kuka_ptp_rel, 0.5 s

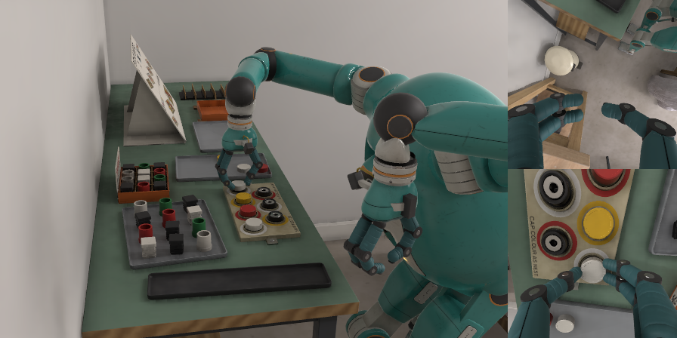R joints 99 73 -66 121 94 -89 61, 438 -188 38, 1 1 -100, 98 18 2, 29, tips 0 -23 145, 12 22 146, -12 23 147. L joints 94 127 -56 124 -61 93 -133, 321 427 169, 0 0 -100, -93 -36 0, 22, tips 0 20 129, 12 -19 131, -12 -19 131. Torso joints 398. Base. Camera 665 1119 651, -18 -90 -40, -98 19 2

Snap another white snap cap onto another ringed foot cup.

R: PTP_REL {A1 -1.23, A2 -0.32, A3 -0.56, A4 0.12, A5 -1.27, A6 0.81, A7 0.07}
R: GRIP(13.6)
L: PTP_REL {A1 -0.02, A2 -0.17, A3 0.08, A4 -0.09, A5 -0.04, A6 0.08, A7 0.09}
L: GRIP(22.6)
